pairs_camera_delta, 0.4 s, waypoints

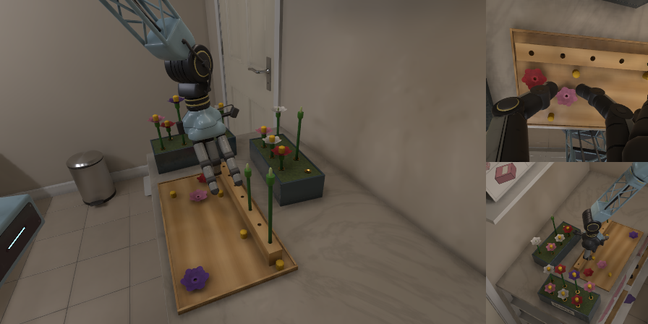R -86 13 732, 13 85 51, 39 43 -82, 27, tips 0 -27 176, 30 125 157, 0 24 178, -30 123 159. Camera 479, -5 -86 -51

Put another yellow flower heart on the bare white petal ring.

position x=+16 y=+38 z=-1 rotation rx=+1.8 ry=+12.7 rz=+3.7 thumb thumb_x=+0 thumb_y=+0 thumb_z=-1 index index_x=+0 index_y=+0 index_z=+0 middle middle_x=+0 middle_y=-1 middle_z=-1 ring ring_x=+0 ring_y=+2 ring_z=-2
